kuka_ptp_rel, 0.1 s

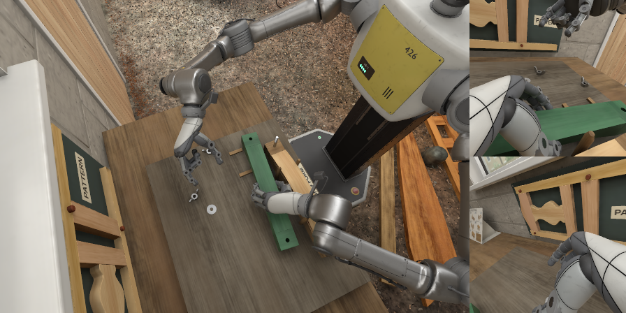R joints 58 32 -37 76 -97 54 -147, 694 52 210, -24 70 -67, 95 32 0, 49, tips 11 6 134, 16 96 136, 7 47 80, -11 44 71. L joints 28 61 -39 114 -112 37 -127, 526 122 74, -9 -68 -73, -99 13 0, 50, tips 13 -18 134, 25 -84 135, 7 -85 135, -11 -84 132. Torso joints 688. Base. Camera 719 318 835, -16 -40 -90, -92 39 -1

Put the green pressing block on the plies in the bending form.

L: PTP_REL {A1 0.09, A2 0.14, A3 0.11, A4 0.18, A5 0.07, A6 0.14, A7 0.16}
L: GRIP(35.4)
